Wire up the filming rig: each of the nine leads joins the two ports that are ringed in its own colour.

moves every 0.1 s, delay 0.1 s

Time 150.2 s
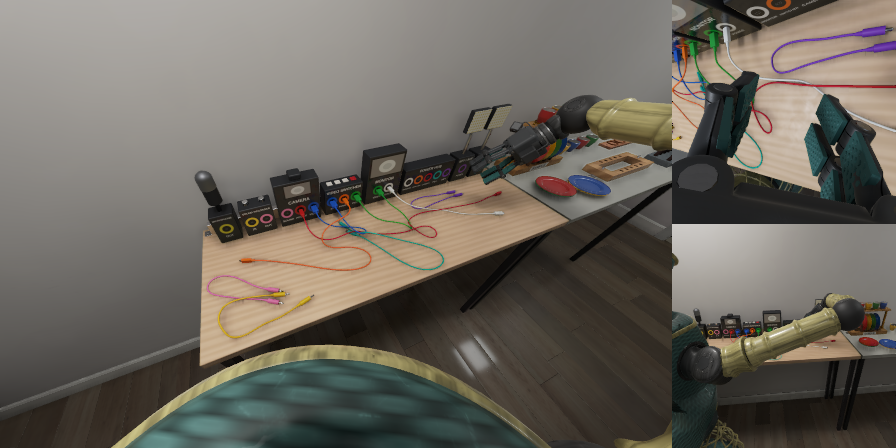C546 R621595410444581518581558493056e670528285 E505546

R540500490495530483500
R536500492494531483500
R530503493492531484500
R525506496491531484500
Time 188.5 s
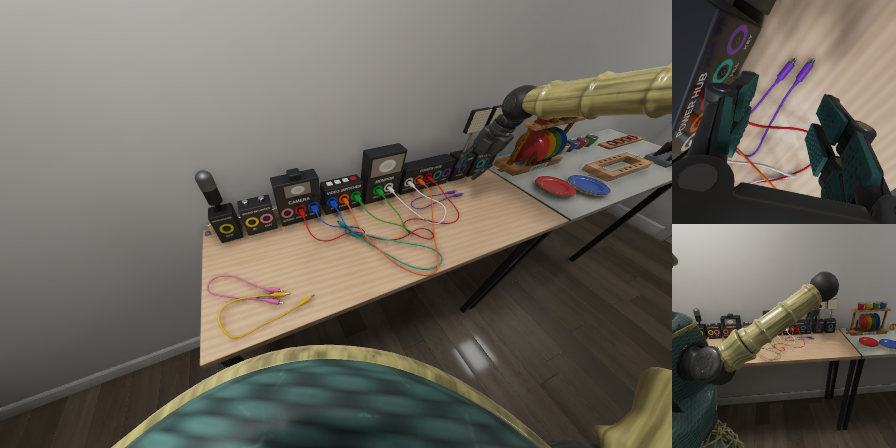C546 R622607433493598517559517421057e644510311 E505546

R497535502492511495500
R498531501494508496500e484511521
R499525500497506498500
R498519500499503499500
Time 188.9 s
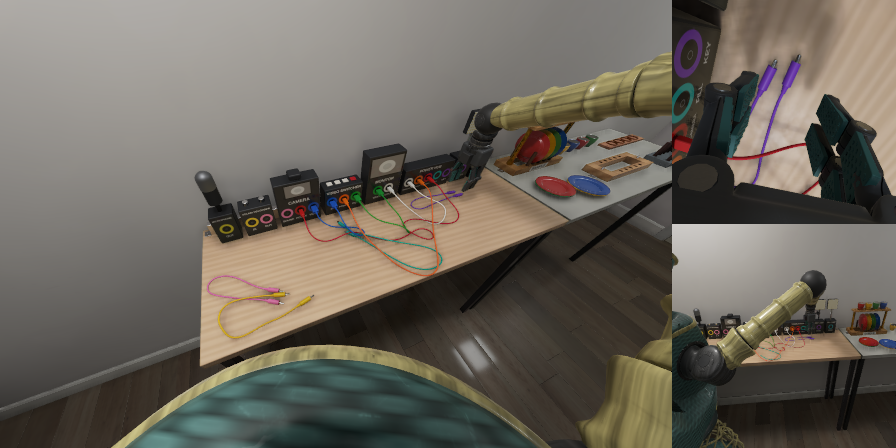C546 R621622434504600504545501410057e633512324 E505546

R499511500
R499506500
R499503500500500500500
hold
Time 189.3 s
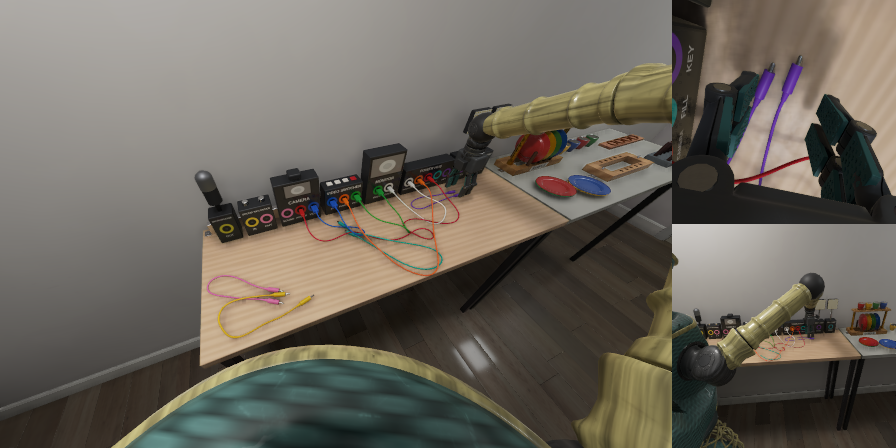C546 R621628434505600503542500409057e631514327 E505546

hold
hold
hold
R500499500500501500460
R500500500500503500500
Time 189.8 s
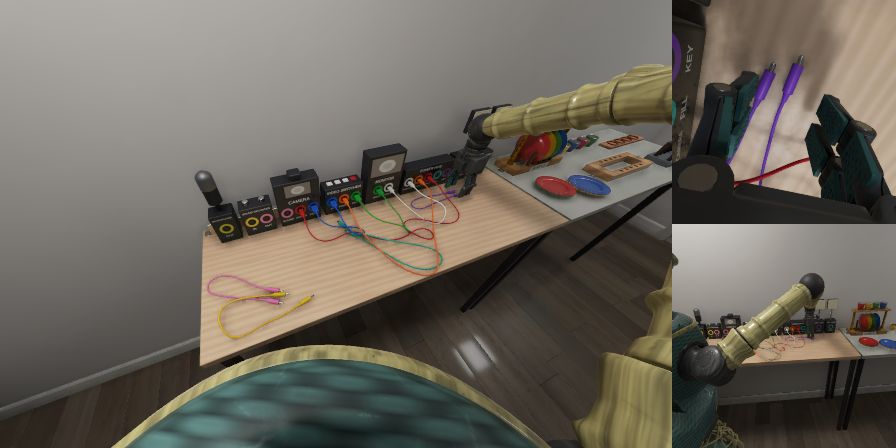C546 R621628434505600503542500409057e631514327 E505546

R500502500500503500500
R501505500500503500500
R502508500500503500500
R501510500500503500500
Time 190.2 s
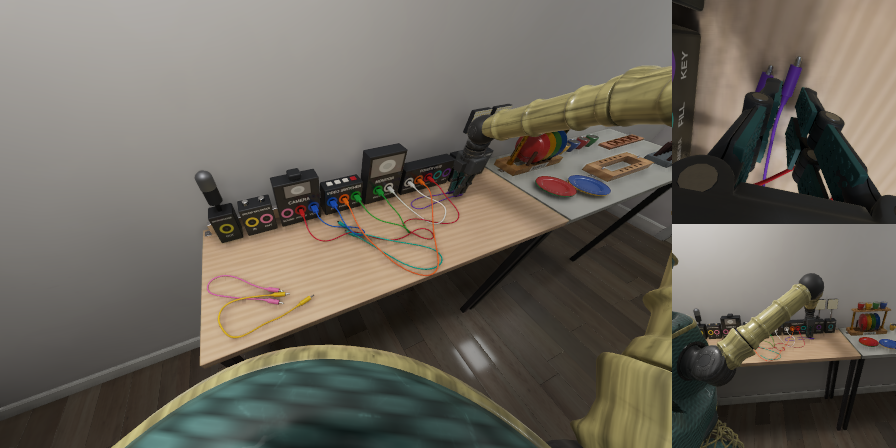C546 R621630434505600502538500407017e631515328 E505546

R500511500500502500500
R500511500
R501509500e502507503
R501507500e503505501
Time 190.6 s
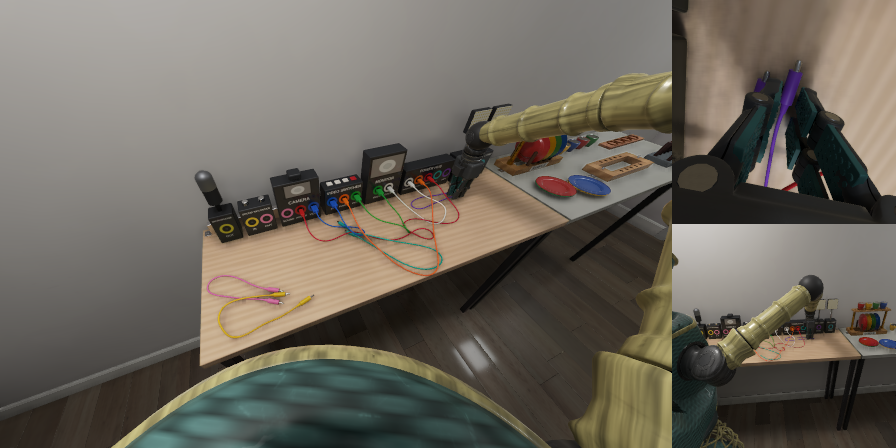C546 R621634434505600502535500406016e630517329 E505546

R500505500e501503501
Re500502501
hold
R499500500500501500484
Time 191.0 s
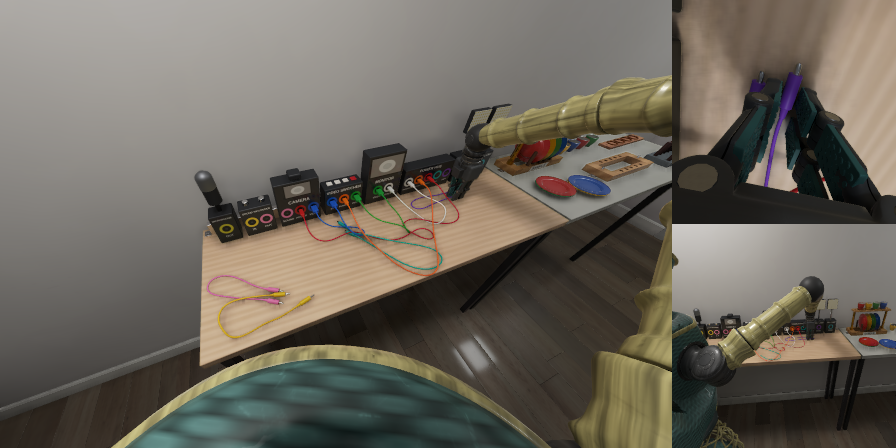C546 R622636434505600502535500407016e631518330 E505546

hold
hold
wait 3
R500499500
R500497500
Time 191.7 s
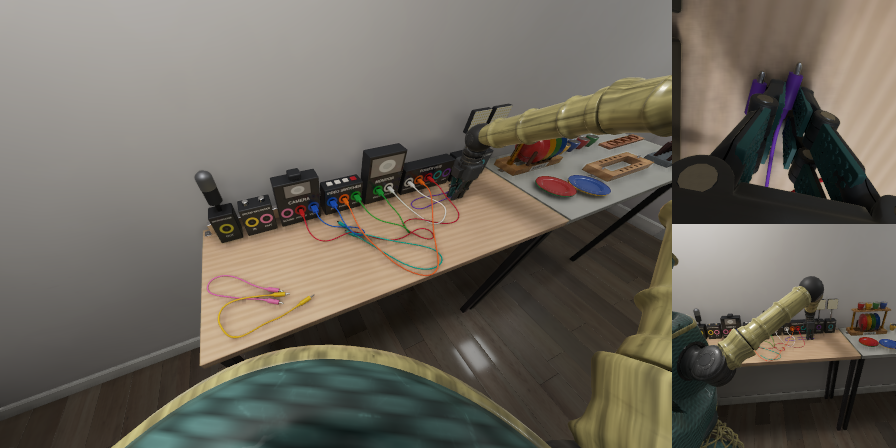C546 R622636434505600502535500406011e631518330 E505546

R499492500
R499486500
R499478500
R500471500500499500500e501488492
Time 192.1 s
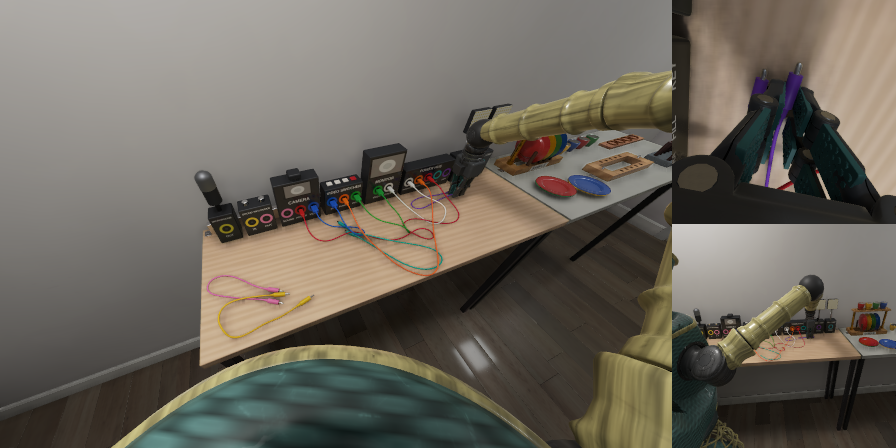C546 R622632434505600502535500406011e630516329 E505546

R500464500500498500500e502486489
R501460500500497500500e502485489
R503459501500494500500e502487489
R504462502499490500500e503491491
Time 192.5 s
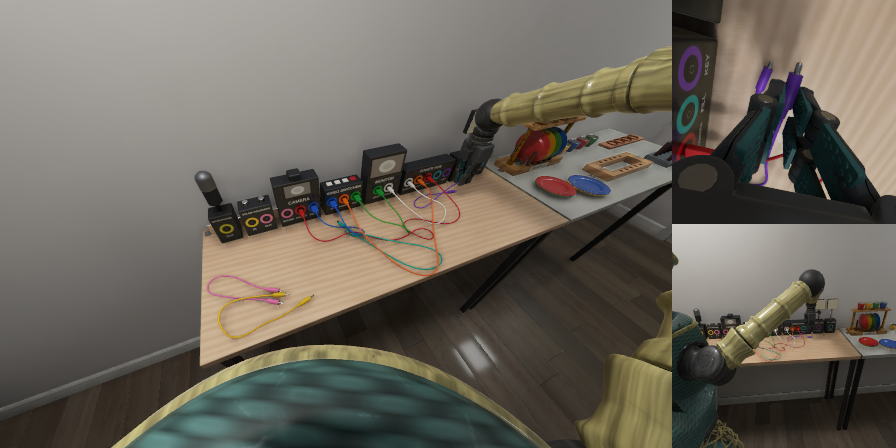C546 R622616435505600503538500408011e631511324 E505546

R507470504499485500500e506498492
R510478506500480500500e508502495
R513487506500475500500e510508497
R515493508500471500500e511513499
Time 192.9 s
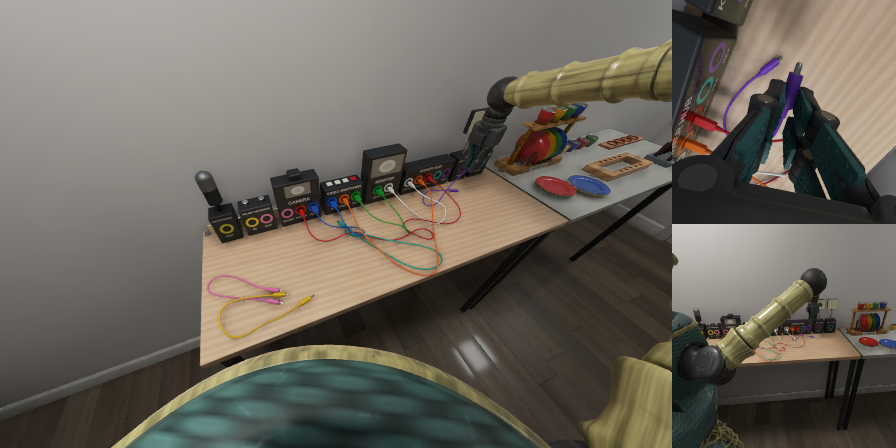C546 R626604437504600503561500421011e634509321 E505546

R516498509500467500500e512517500
R517501510501466500500e512518501
R517506509500465500500e511521503
R517511509500465499500
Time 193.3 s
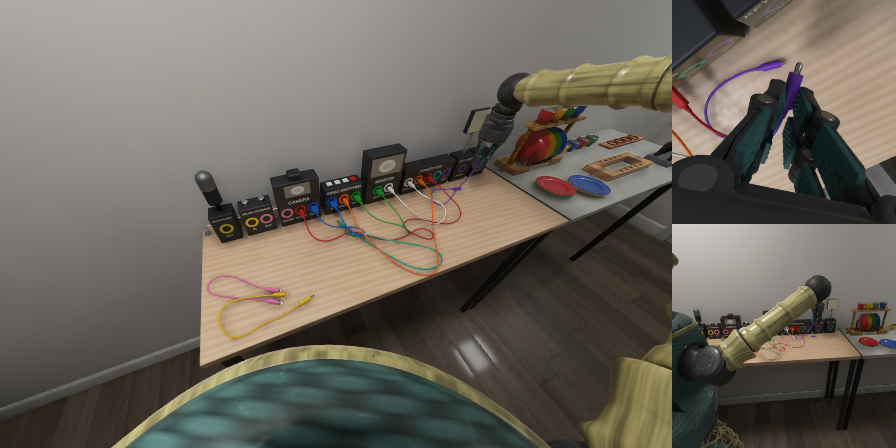C546 R633603441502600504591500459011e639516321 E505546

R515517510501466500500
R512522510501467500500
R509525509501472500500
R506525509500476500500
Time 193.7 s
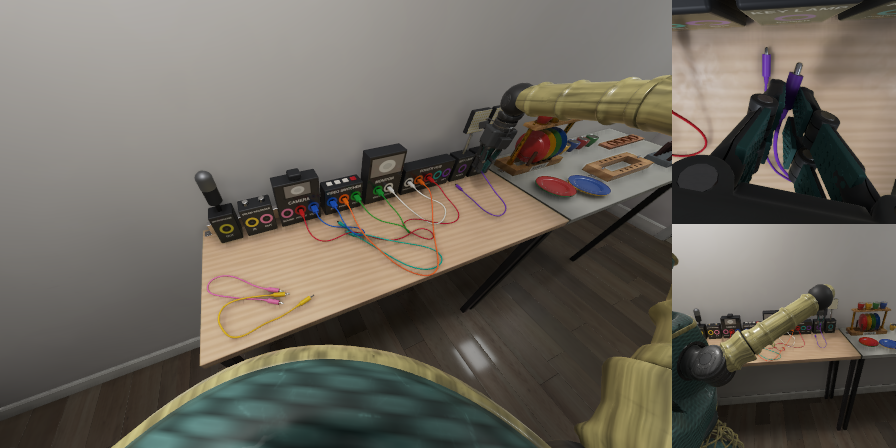C546 R639612445500600505600500509011e641526325 E505546

R503522509500481499500e500521510
R500518510501486499500
R498513508501491500500
R497507507500495500500
